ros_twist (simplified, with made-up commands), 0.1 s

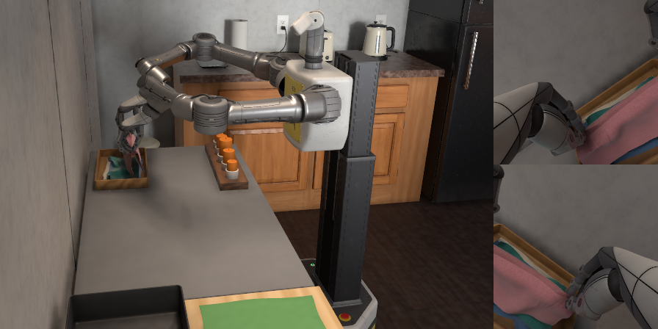R 710 -238 133, 6 0 -100, 100 -1 6, 0, tips 17 41 134, 24 56 133, 6 55 131, -11 73 131. L 709 -40 132, 6 0 -100, -100 1 -6, 0, tips 17 -44 134, 24 -54 132, 6 -54 131, -11 -73 131. Base. Camera 743 1898 853, -21 -90 -38, -97 22 3

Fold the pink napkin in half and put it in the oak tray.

right_twist: {linear: {x: 0.039, y: -0.004, z: -0.046}, angular: {x: 0.00, y: 0.00, z: 0.00}}
right_gripper: {position: 0.000}
right_thumb: {thumb_x: 0.000, thumb_y: 0.000, thumb_z: 0.000}
right_index: {index_x: 0.000, index_y: 0.000, index_z: 0.000}
right_middle: {middle_x: 0.000, middle_y: 0.000, middle_z: 0.000}
right_ring: {ring_x: 0.000, ring_y: 0.000, ring_z: 0.000}
left_twist: {linear: {x: 0.042, y: 0.001, z: -0.043}, angular: {x: 0.04, y: -0.04, z: 0.00}}
left_gripper: {position: 0.000}
left_thumb: {thumb_x: 0.000, thumb_y: 0.000, thumb_z: 0.000}
left_index: {index_x: 0.000, index_y: 0.000, index_z: 0.000}
left_middle: {middle_x: 0.000, middle_y: 0.000, middle_z: 0.000}
left_ring: {ring_x: 0.000, ring_y: 0.000, ring_z: 0.000}
cmd_vel: {linear: {x: 0.000, y: 0.000}, angular: {z: 0.00}}
